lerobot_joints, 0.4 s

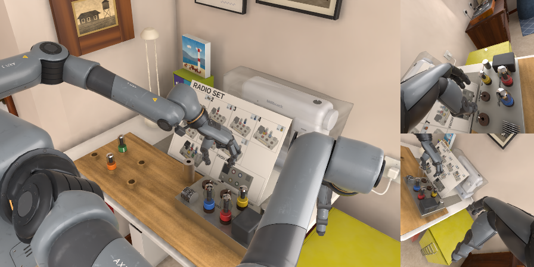R joints -45 81 50 117 98 -60 -10, 437 -499 330, 0 0 -100, 96 29 0, 96, tips 17 -13 122, 29 106 123, 6 107 125, -18 107 121. L joints 87 24 -93 83 74 -35 27, 590 -163 198, 1 0 -100, -51 86 -1, 47, tips 17 -15 123, 26 -79 125, 6 -78 125, -13 -40 66. Torso joints 718. Camera -138 -598 874, 68 47 -56, 56 -83 -1
{"right_j1.pos": -45.5, "right_j2.pos": 81.3, "right_j3.pos": 50.0, "right_j4.pos": 116.5, "right_j5.pos": 97.8, "right_j6.pos": -60.3, "right_j7.pos": -9.9, "right_grip.pos": 100, "right_thumb_x.pos": 16.8, "right_thumb_y.pos": -12.7, "right_thumb_z.pos": 121.9, "right_index_x.pos": 29.1, "right_index_y.pos": 106.0, "right_index_z.pos": 123.5, "right_middle_x.pos": 5.6, "right_middle_y.pos": 107.0, "right_middle_z.pos": 124.6, "right_ring_x.pos": -18.0, "right_ring_y.pos": 106.8, "right_ring_z.pos": 121.1, "left_j1.pos": 86.6, "left_j2.pos": 24.5, "left_j3.pos": -92.5, "left_j4.pos": 83.3, "left_j5.pos": 74.0, "left_j6.pos": -35.0, "left_j7.pos": 27.0, "left_grip.pos": 49, "left_thumb_x.pos": 17.1, "left_thumb_y.pos": -14.7, "left_thumb_z.pos": 123.5, "left_index_x.pos": 26.4, "left_index_y.pos": -78.8, "left_index_z.pos": 124.8, "left_middle_x.pos": 5.6, "left_middle_y.pos": -78.3, "left_middle_z.pos": 124.5, "left_ring_x.pos": -13.1, "left_ring_y.pos": -40.5, "left_ring_z.pos": 66.4, "t1.pos": 718.4}

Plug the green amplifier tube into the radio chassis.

{"right_j1.pos": -45.5, "right_j2.pos": 81.3, "right_j3.pos": 49.8, "right_j4.pos": 116.6, "right_j5.pos": 97.7, "right_j6.pos": -60.1, "right_j7.pos": -9.9, "right_grip.pos": 100, "right_thumb_x.pos": 16.8, "right_thumb_y.pos": -12.7, "right_thumb_z.pos": 121.9, "right_index_x.pos": 29.1, "right_index_y.pos": 105.9, "right_index_z.pos": 123.5, "right_middle_x.pos": 5.6, "right_middle_y.pos": 107.0, "right_middle_z.pos": 124.6, "right_ring_x.pos": -18.0, "right_ring_y.pos": 106.8, "right_ring_z.pos": 121.1, "left_j1.pos": 81.1, "left_j2.pos": 41.8, "left_j3.pos": -87.9, "left_j4.pos": 91.6, "left_j5.pos": 92.8, "left_j6.pos": -35.9, "left_j7.pos": -6.0, "left_grip.pos": 49, "left_thumb_x.pos": 17.2, "left_thumb_y.pos": -14.8, "left_thumb_z.pos": 123.5, "left_index_x.pos": 26.2, "left_index_y.pos": -79.0, "left_index_z.pos": 124.8, "left_middle_x.pos": 5.6, "left_middle_y.pos": -78.5, "left_middle_z.pos": 124.5, "left_ring_x.pos": -13.3, "left_ring_y.pos": -40.4, "left_ring_z.pos": 66.4, "t1.pos": 720.1}
